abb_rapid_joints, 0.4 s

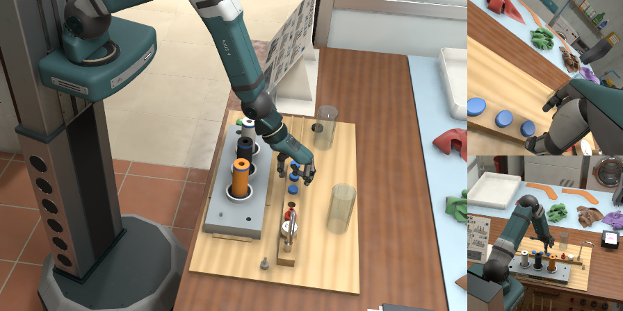R joints -1 50 106 -13 0, 635 27 89, 0 0 -100, 100 2 0, 34, tips 15 13 124, 15 80 126, 6 44 74. Torso joints 776. Base. Camera 923 -1009 1096, -31 68 -66, 90 43 3
MoveAbsJ [-1.2,50.4,105.8,-13.1,0.2], vmax, fine, tool0;
g_MoveTo 34.0;
Set_thumb [15.4,12.8,124.4];
Set_index [15.2,80.0,125.5];
Set_middle [6.0,43.6,74.1];
Set_torso [775.7];
Set_base [0.0,0.0,0.0];

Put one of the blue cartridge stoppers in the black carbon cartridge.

MoveAbsJ [-1.1,52.6,104.8,-14.2,0.2], vmax, fine, tool0;
g_MoveTo 26.3;
Set_thumb [15.4,17.8,124.4];
Set_index [15.2,75.0,125.6];
Set_middle [5.7,43.7,73.9];
